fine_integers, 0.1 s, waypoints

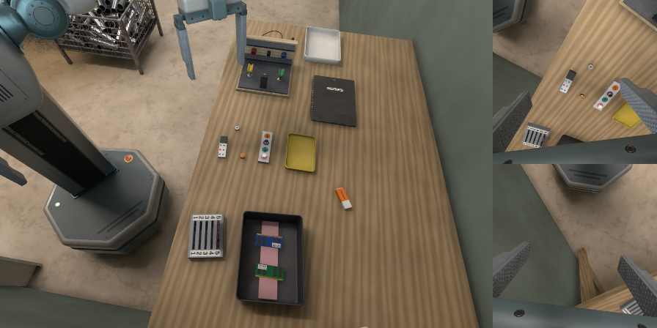R 439 -43 1091, 0 0 -100, 0 100 0, 128. L 426 496 1067, 17 -10 -98, 22 97 -7, 128. Camera 849 188 1512, -33 34 -88, 68 73 3
43936,-4327,109115,11,-31406,27,12800,42582,49597,106750,3154,29433,-1282,12800

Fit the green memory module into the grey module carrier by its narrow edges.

43982,-4366,109071,10,-31416,19,12800,42900,49835,104603,3515,29282,-1317,12800
